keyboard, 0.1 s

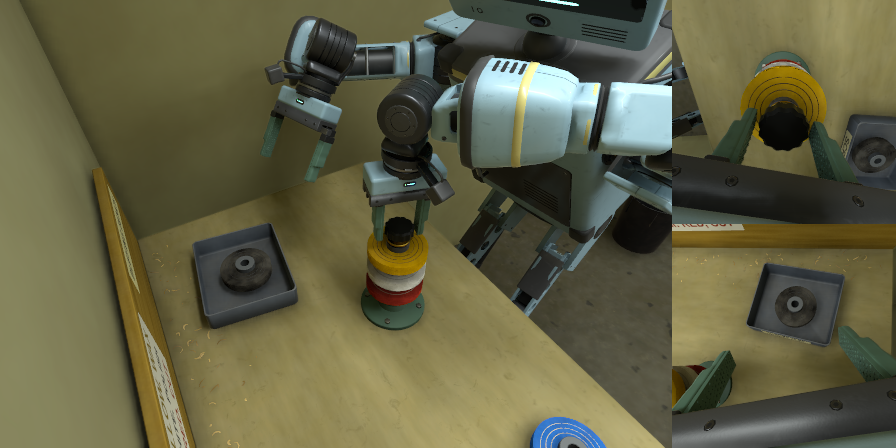R -99 445 646, -39 82 -42, -72 1 69, 110. L 86 480 504, -1 100 -1, -98 -1 -20, 56. Camera 675, -2 68 73, 100 3 0

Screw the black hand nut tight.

-
